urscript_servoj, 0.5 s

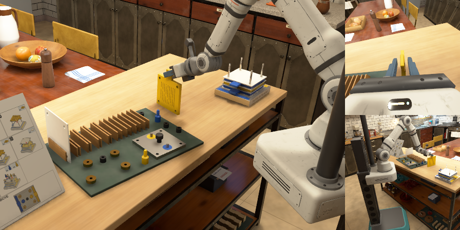R joints -26 42 116 9 -38 -4, 667 266 154, 82 28 -50, 32 -95 -1, 28. Torso joints 550. Base. Camera -692 854 775, 80 -36 -48, -38 -92 5
servoj([-0.4454, 0.7263, 2.0255, 0.1583, -0.6610, -0.0633])
rq_move(189)
set_torso([0.550])
set_base([0.000, 0.000, 0.0000])

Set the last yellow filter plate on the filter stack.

servoj([-0.4475, 0.7251, 2.0234, 0.1690, -0.6565, -0.0785])
rq_move(254)
